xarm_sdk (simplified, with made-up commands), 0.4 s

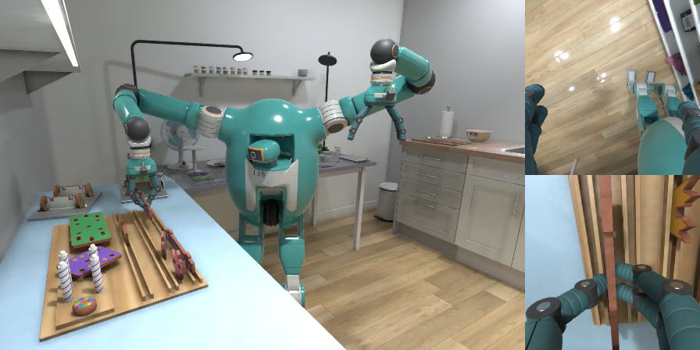R 308 -413 81, 1 0 -100, 52 -85 0, 3, tips 0 -12 145, 12 9 147, -12 9 147. L 316 314 299, 0 0 -100, 0 -100 0, 126, tips 0 75 145, 12 -74 147, -12 -74 147. Base. Camera 1250 3 414, -97 -3 -25, -3 100 0
right.set_servo_cartesian([308.1, -413.2, 80.8, 179.8, -0.3, 31.4])
right.set_gripper_position(23)
right.move_thumb(0.0, -11.5, 145.4)
right.move_index(11.5, 9.0, 146.8)
right.move_middle(-11.5, 9.1, 146.8)
left.set_servo_cartesian([316.4, 313.7, 299.0, 179.9, -0.1, 0.1])
left.set_gripper_position(850)
left.move_thumb(0.0, 75.1, 145.4)
left.move_index(11.5, -74.0, 146.6)
left.move_middle(-11.5, -74.0, 146.6)
base.move(0.0, 0.0, 0.0)

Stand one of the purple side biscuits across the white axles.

right.set_servo_cartesian([275.7, -505.6, 95.2, 179.3, 0.1, 28.3])
right.set_gripper_position(0)
right.move_thumb(0.0, -3.1, 141.8)
right.move_index(11.5, 2.3, 144.0)
right.move_middle(-11.5, 2.3, 144.1)
left.set_servo_cartesian([316.6, 313.4, 299.0, 179.9, -0.1, 0.1])
